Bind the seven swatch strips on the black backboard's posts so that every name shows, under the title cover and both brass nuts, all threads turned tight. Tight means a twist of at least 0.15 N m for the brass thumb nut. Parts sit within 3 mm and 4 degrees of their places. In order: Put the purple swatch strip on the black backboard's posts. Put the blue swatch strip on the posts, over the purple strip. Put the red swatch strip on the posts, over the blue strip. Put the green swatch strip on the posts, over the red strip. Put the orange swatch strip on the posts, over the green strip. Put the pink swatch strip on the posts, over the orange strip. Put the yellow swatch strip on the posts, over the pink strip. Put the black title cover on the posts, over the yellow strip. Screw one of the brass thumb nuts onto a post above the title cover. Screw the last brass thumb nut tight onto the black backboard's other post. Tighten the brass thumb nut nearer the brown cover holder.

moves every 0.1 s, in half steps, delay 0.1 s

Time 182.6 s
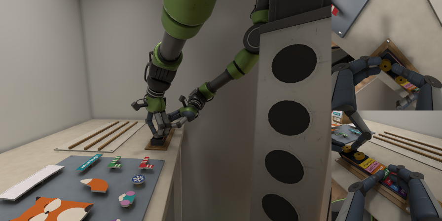C510 R504544425415542468459483590007t500487646i512511647m488511647e595462418 L496545391503600496447505585021t500518629i512481631m488481631e520449303

L500502497499476499500
L500502497499450499500
L500500497499426499500
L499500499499404501500t500501500
L497498500500382503500
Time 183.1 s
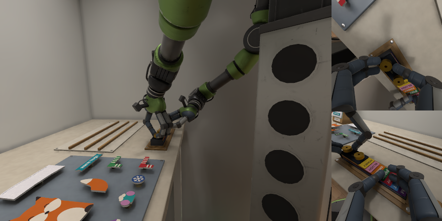C510 R504544425415542468459483589007t500487646i512511647m488511647e595462418 L496545390505600496431507572023t500520629i512480631m488480631e516450303

L497498503500364503500
L497498500500356503500
Rm500497499 L499498501500352503500m500501499
L501498499499352501500
L501498499497352500500
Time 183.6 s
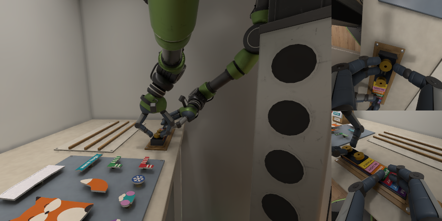C510 R504544425415542468459483589006t500487646i512511647m488511647e595462418 L496545390506600501401507491024t500521629i512480631m488480631e510454312

L501500496497352500500
L501500499497352500500
L501500499497352500500
L501498499496352499500
L503498497496352499500
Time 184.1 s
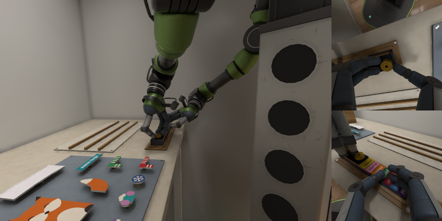C510 R504544425415542468459483589007t500487646i512511647m488511646e595462418 L496545390503600506456507411024t500521629i512480631m488480630e513458322

L501498499497354500500
L501498499497354500500
L501498499499354499500
L503500500499352499500
L503500500499352499500
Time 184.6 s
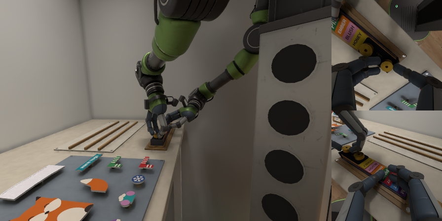C510 R504545425415542468459483589006t500487646i512511647m488511646e595462418 L496545390497600505553506415024t500521629i512480631m488480630e519459327

Rm500498500 L501500501500352500500
L503498500500352500500
L501498501500352500500
L501498499501352499500
L500498500501352499500i500501499
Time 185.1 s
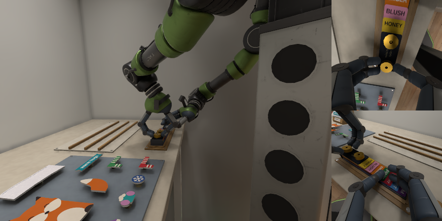C510 R504544425415542468459483589007t500487646i512511647m488511647e595462418 L496545390494600500600506500024t500521629i512480631m488480630e527457324

L500500500501352499500t500496500i500505499m500505500
L500500500500352500500i500505500
L500500500501380499500t500496500i500505500m500505500
L501498501503424500500t500501500i500505500m500499499
Lt500499499i500501499m500502498
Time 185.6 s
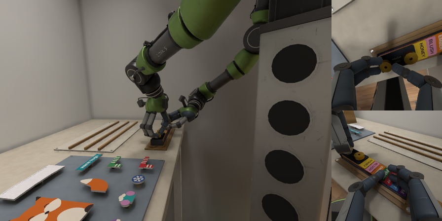C510 R504544425415542468459483589007t500487646i512511647m488511647e595462418 L496545390497600494554506584018t500518629i512484631m488482631e535452316

Lt500496498i500502498m500505498
L503500500500526500500t500493496i500504497m500507497
L503500497499574501500t500494497i500505497
L503500497499614501500
L503500497500636500500
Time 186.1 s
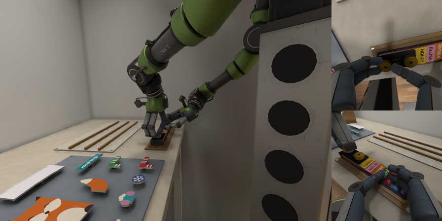C510 R504544425415542468459483589007t500487646i512511647m488511647e595462418 L496545390498600495551505586016t500516628i512484631m488482631e535452315

L503500497501644499500
L503500497500648497500
L501500496500648497500
L500498497499648499500
L498498496499648499500
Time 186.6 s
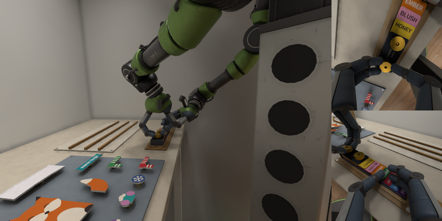C510 R504544425415542468459483589007t500487646i512511647m488511647e595462418 L496545390494600500600506506016t500516628i512485630m488482630e528457323

L498498496499648499500
L497500497499648499500
L497500497499648499500
L497500497500648500500
L496500499500648500500
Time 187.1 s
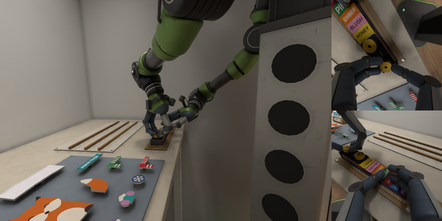C510 R504544425415542468458484589007t500487646i512511647m488511647e595462418 L496545390497600505557506418016t500517628i512485630m488483630e519459327

L497500500499648501500
L496500502499648501500
L496500502499648501500
L496498502500648500500
Rm500497499 L496500504501650501500
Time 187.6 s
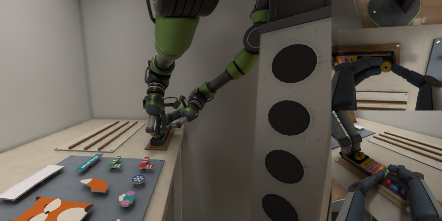C510 R504544425415542468459483589007t500487646i512511647m488512647e595462418 L496545390503600505461505408016t500517628i512485630m488483630e514458323

L496500504501650501500
L497498506501650501500
L499500507501648501500
L500500506501648501500
L500500506501648501500
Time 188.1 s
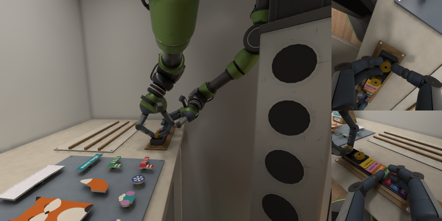C510 R504545425415542468459483589007t500487646i512511647m488512647e595462418 L496545390506600500401506486016t500517628i512484630m488483630e510455313

Rm500496499 L502498507501638501500
L503498506503622500500
L504500504503606500500
L502498504503584500500
L502498504504554501500
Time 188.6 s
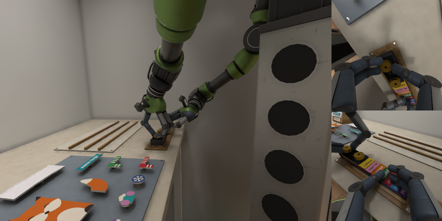C510 R504545425415542468459483589007t500487646i512511647m488511646e595462418 L496545390505600495429507570016t500517628i512485630m488483630e515450304

hold
hold
Rm500496500
hold
hold
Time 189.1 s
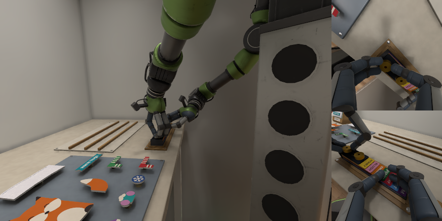C510 R504545425415542468459483589007t500487646i512511647m488512646e595462418 L496545390502600495447505585016t500516628i512484630m488482631e519449303

Lt500498499i500503499m500504498
Lt500499500i500501500m500501500
Lt500501500i500499500m500499500
Lt500503500i500497500m500497500
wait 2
Rm500497499 L501500499499486499500m500500499
L501502499499460499500
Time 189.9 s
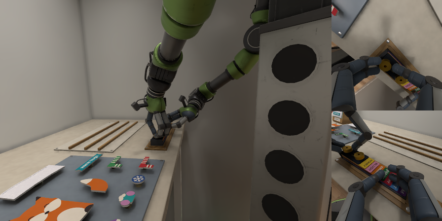C510 R504544425415542468459483590007t500487646i512511647m488511647e595462418 L496545391503600496447505585022t500519628i512481631m488479631e519449303

L500500497499434499500t500499500
L499500499500412500500t500499500
L497498500500390503500t500500501i500499500m500500501
Rm500497499 L496498502500370503500
L497498500500358503500
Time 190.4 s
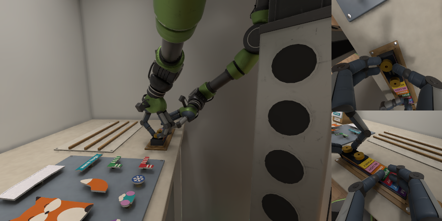C510 R504544425415542468459483589007t500487646i512511647m488511647e595462418 L496545390506600496416507554022t500520629i512481631m488480630e512451305

L499498501500354503500
L500498500499352501500t500501500
L501498499499352501500
L503498497497352500500
L503498497497352500500
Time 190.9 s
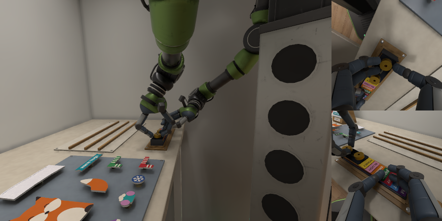C510 R504545425415542468459483589007t500487646i512511647m488511646e595462418 L496545390505600503409506460023t500520629i512480631m488480631e510456316

L501500499497352500500
L501500499497352500500
L501500499497352500500
L501498499499352499500
L501498499499354499500
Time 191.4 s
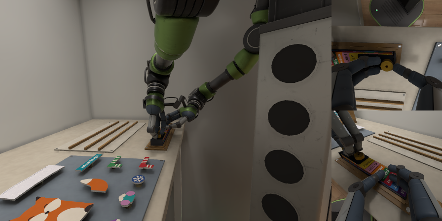C510 R504545425415542468459483589007t500487646i512511647m488511646e595462418 L496545390501600506487506401024t500521629i512480631m488480631e515459325

L501498499499354499500
L503500500499352499500
L503500500499352499500
L503498500499352499500
L503498500499352499500
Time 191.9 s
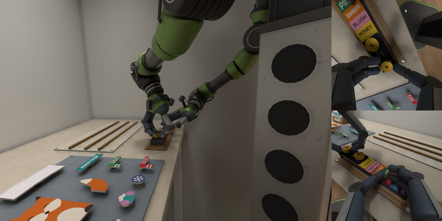C510 R504545425415542468459483589007t500487646i512511647m488511646e595462418 L496545390496600504577506437024t500521629i512480631m488480631e521459327

L500498500499352499500
L500500500500352500500
L500500500500352500500
L503500500501352499500t500495500i500505499m500506499
L501498501501352499500
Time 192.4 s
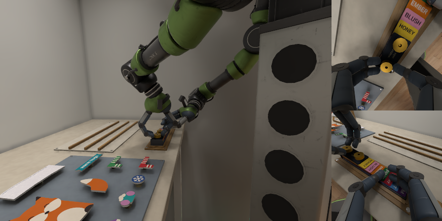C510 R504545425415542468459483589007t500487646i512511647m488511646e595462418 L496545390495600498594506533024t500521629i512480631m488480631e530456322

Rm500497500 L500498500501366499500t500495500i500505500m500505500
L500498500503406500500t500501500i500505500m500499500
Lt500498499i500501500m500502499
Lt500495497i500502498m500505497
L503500500500508500500t500492496i500504497m500507497
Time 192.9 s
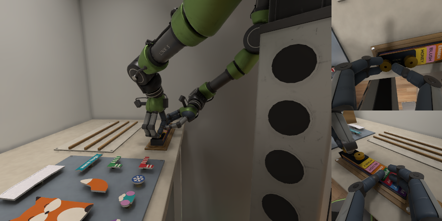C510 R504544425415542468459483589007t500487646i512511647m488511647e595462418 L496545390499600495542505590018t500518630i512484631m488482631e535452314

L501500499499554501500
L501500499499598501500t500496498i500504498m500505498
L501500499501628501500
L501500499501642499500
L501500499500646497500t500495497i500505497m500505497
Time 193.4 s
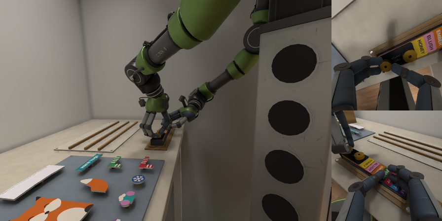C510 R504544425415542468459483589007t500487646i512511647m488511647e595462418 L496545390496600496573506568016t500517629i512484631m488483631e534454318

L500500497500648497500t500494497m500506497
Rm500498499 L500498497499648499500
L500498497499648499500
L500498497499648499500
L499498499499648499500
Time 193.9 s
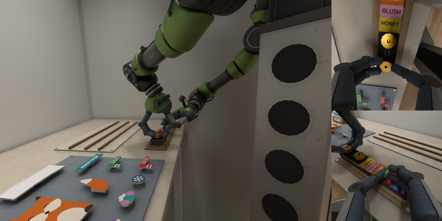C510 R504544425415542468459483589007t500487646i512511647m488511647e595462418 L496545390494600502596506474016t500517629i512484630m488483631e525458325

L499498499499648499500
L499498499499648499500
L497498500499650501500
L497498500499650501500
L497498500499650501500
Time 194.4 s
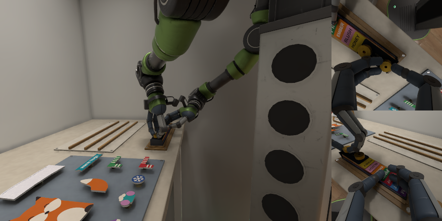C510 R504545425415542468459483589007t500487646i512511647m488512646e595462418 L496545390499600506529506404016t500517629i512484630m488483631e517459327

L496498502499648501500
L496500502499648501500
Rm500497500 L497500503501648501500
L497498503501650501500
L499498504501650501500
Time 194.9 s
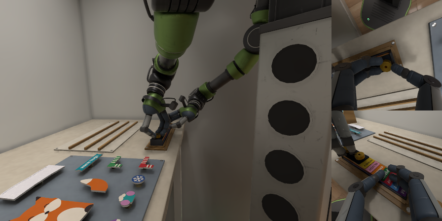C510 R504545425415542468459483589007t500487646i512511647m488512647e595462418 L496545390504600504434506425016t500517629i512484630m488483631e512458320

L499498504501650501500
Rm500496499 L500498506501648501500
L500498506501648501500
L502498504501644501500
L502498504501628501500
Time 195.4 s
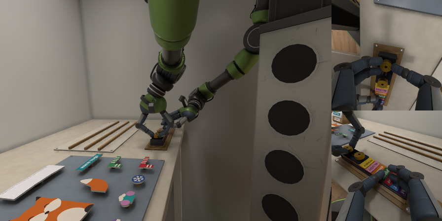C510 R504544425415542468459483589007t500487646i512511647m488511647e595462418 L496545390507600498404507528016t500517629i512484630m488483631e511452307

L502498504503612500500
L502498504504596501500
L502498504504566501500
hold
L500498503
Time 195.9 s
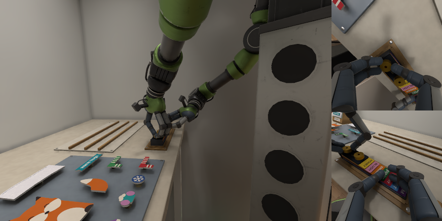C510 R504544425415542468459483589007t500487646i512511647m488511646e595462418 L496545390504600495442507581016t500517629i512484630m488483631e518450303

hold
hold
hold
Lt500496498i500507496
L500500500500500500500
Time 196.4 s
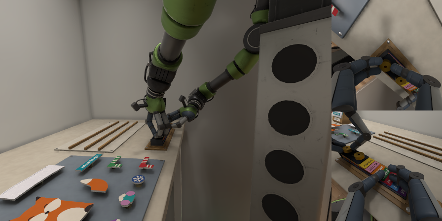C510 R504544425415542468459483589007t500487646i512511647m488512647e595462418 L496545390503600495447505585016t500516629i512483630m488482631e520449303

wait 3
Lt500496499i500506497m500506497
L501500501t500498500i500502499m500502499
Lt500501500i500499500m500499500
Lt500502499i500498500m500498500
Lt500503499i500497500m500497500
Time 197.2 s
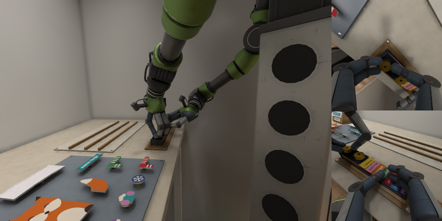C510 R504544425415542468459483589007t500487646i512511647m488512647e595462418 L495545390502600496448505585018t500517629i512482631m488481631e520449303

Rm500496499
L501500499499496499500
L503500497499476499500m500500499
L501500499499448499500t500501501m500501500
L501500499500426500500m500501500
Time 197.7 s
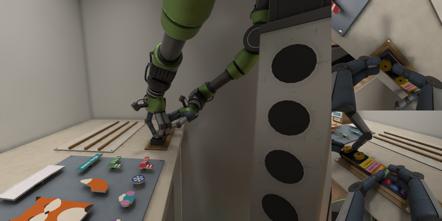C510 R504544425415542468459483589007t500487646i512511647m488511647e595462418 L496545390504600495442506581023t500520628i512480631m488479631e519449303

L497500500501404501500t500501501
L497498500500382503500
L496498502500366503500
L497498500500356503500
L500498500500352503500
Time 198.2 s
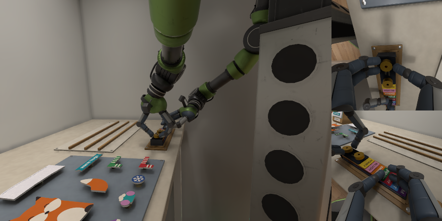C510 R504544425415542468459483589007t500487646i512511647m488511647e595462418 L496545390506600499403507522024t500521629i512480631m488480631e510452307

L500498500499352501500
L501498499497352500500
L501498499497352500500
L503498497497352500500
L503498497497352500500
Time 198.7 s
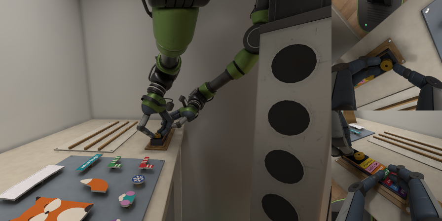C510 R504544425415542468459483589007t500487646i512511647m488511647e595462418 L496545390504600505438506422024t500521629i512480631m488480631e512458321

L501498499497352500500
L501500499497352497500
L501500499499352499500
L501500499499352499500
L501498499497354500500
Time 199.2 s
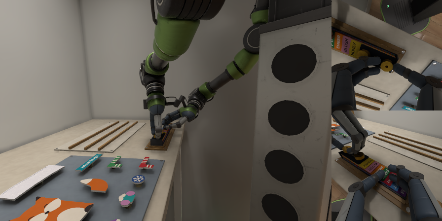C510 R504544425415542468459483589006t500487646i512511647m488511646e595462418 L496545390499600506525506403024t500521629i512480631m488480631e516459326

L503498500499354499500
L503498500499352499500
Rm500497499 L503498500499352499500
L503500500499352499500
L501500501500352500500
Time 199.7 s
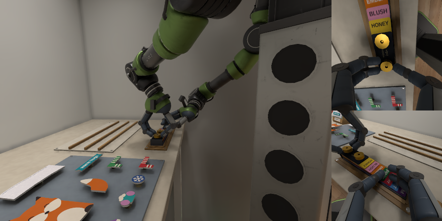C510 R504544425415542468459483589007t500487646i512511647m488511646e595462418 L496545390495600501595506470024t500521629i512480631m488480631e523458326

L500500500501352499500
L500498500501352499500t500499500i500501500m500501500
L500498500501352499500t500495500i500505500m500505500
L500498500500352500500m500505500
L501498499500380500500t500495500i500505500m500502500
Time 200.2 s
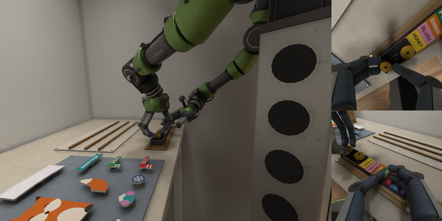C510 R504545425415542468459483589007t500487646i512511647m488511646e595462418 L496545390497600495568506573018t500518630i512483631m488482631e534453318

L501498501503424500500t500501500i500505500m500500499
Lt500498498i500501499m500503498
Lt500495497i500503498m500505498
Rm500497500 L503500500500520500500t500492496i500505497m500507497
L503500500500560500500m500508497
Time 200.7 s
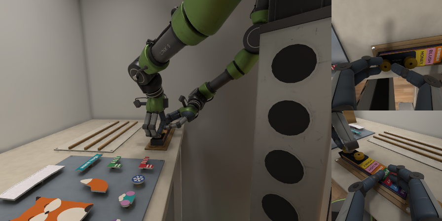C510 R504545425415542468459483589007t500487646i512511647m488511646e595462418 L496545391499600495540505591016t500516629i512484631m488482631e535451314

L501500499500592500500i500506497
L503500497500612500500t500496498i500505497m500507497
L503500497500618500500m500506497
L501500499500622500500i500504497
L501500499501622499500
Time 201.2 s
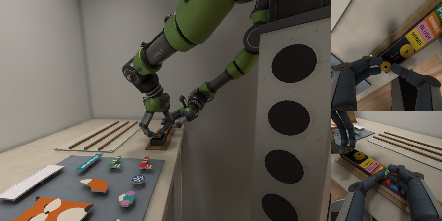C510 R504544425415542468459483589006t500487646i512511647m488511647e595462418 L496545390495600497587506549016t500516629i512485631m488482631e533454320

L500500497500622497500i500505497
L500500497500620497500t500495498m500506497
L500500497499620499500t500494498m500507497
L500500497500608500500
L499500499500590500500
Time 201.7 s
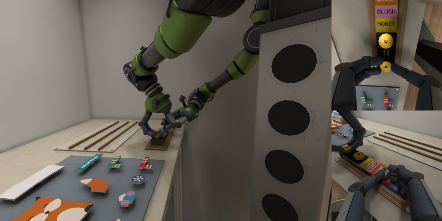C510 R504544425415542468459483589006t500487646i512511647m488511647e595462418 L496545390495600502595505468016t500516629i512485631m488483631e525458325

L499500499500564500500
Rm500498499 L499500499500544500500
L499500499500526500500
hold
hold
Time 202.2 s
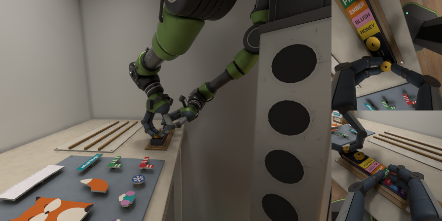C510 R504545425415542468459483589007t500487646i512511647m488511646e595462418 L496545390497600504575505434016t500516629i512485631m488483631e521459327

hold
hold
L499502499500528500500t500493497i500507496m500508497
L499502499500556500500t500489494i500510494m500511495
L499502499500578500500t500488493m500512494
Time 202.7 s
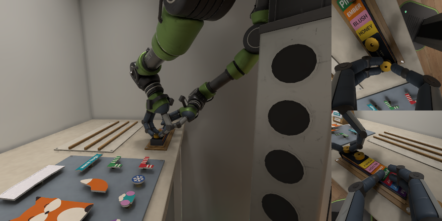C510 R504545425415542468458484589007t500487646i512511647m488511646e595462418 L496545390497600504566505425015t500516629i512485631m488483631e520459327

L497502497500586500500i500511494
L497502497500590500500t500489495
L496504499500592500500
L497504500500592500500t500492497i500511492m500513493
L496504502501592501500
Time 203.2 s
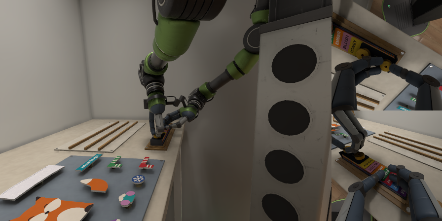C510 R504545425415542468458483589007t500487646i512511647m488512646e595462418 L496545390500600505517505402013t500514626i512485631m488482631e517459327

L496504502501592501500
L496504502503592500500
L496502502501592499500
Rm500497500 L497502503501590499500
L497502503501578501500t500492498i500512492
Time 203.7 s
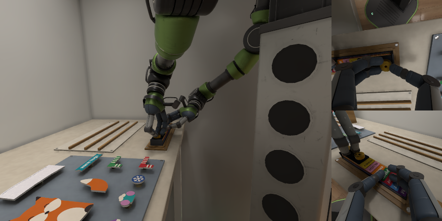C510 R504545425415542468459483589007t500487646i512511647m488512647e595462418 L496545389503600504456505410013t500514626i512485631m488483631e514459324

L497502503501564501500
Rm500496499 L497504503503546500500
L497504503501532499500
L499504504501522499500
L499504504503514500500t500493499m500514492
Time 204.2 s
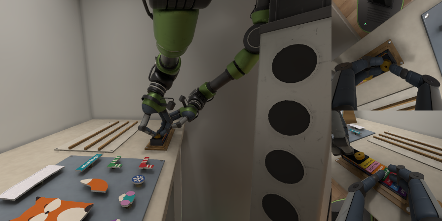C510 R504544425415542468459483589007t500487646i512511647m488512647e595462418 L496545389504600502426505433013t500514627i512485631m488483632e512457320

L499504504503510500500
L499504504503508500500
hold
hold
hold
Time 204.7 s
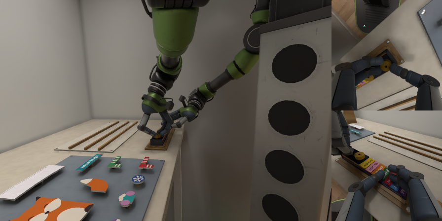C510 R504544425415542468459483589007t500487646i512511647m488512647e595462418 L496545389504600502422504438013t500514627i512485631m488483632e511457319

L499504504501526499500
L499504504501554499500t500494499i500513491m500514491
L499504504503576497500
L499504504503584497500
L499504504503588497500
